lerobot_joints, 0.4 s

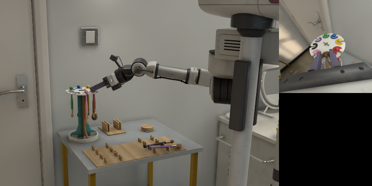R joints 66 81 -84 104 -108 35 13, 896 -24 1038, 77 45 -45, 49 -87 -4, 25. Torso joints 670. Camera -276 965 1377, 66 -72 -23, -74 -68 1
{"j1.pos": 66.0, "j2.pos": 80.5, "j3.pos": -84.0, "j4.pos": 103.8, "j5.pos": -107.8, "j6.pos": 35.4, "j7.pos": 13.4, "grip.pos": 23, "t1.pos": 669.5}

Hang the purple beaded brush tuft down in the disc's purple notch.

{"j1.pos": 66.3, "j2.pos": 82.7, "j3.pos": -83.4, "j4.pos": 103.8, "j5.pos": -103.6, "j6.pos": 37.6, "j7.pos": 11.0, "grip.pos": 23, "t1.pos": 669.5}
